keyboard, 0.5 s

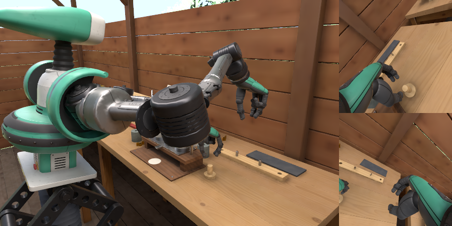R 251 242 774, 0 100 0, 91 0 41, 31, tips 15 23 124, 24 70 126, 6 70 125, -10 40 66, -22 39 60. L 152 446 916, 0 100 0, -98 0 -22, 35, tips 15 -22 124, 24 -72 125, 6 -72 126, -10 -41 65, -22 -39 59. Base. Camera 553, -1 28 96, 100 3 0

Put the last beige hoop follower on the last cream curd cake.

L> f53 x1
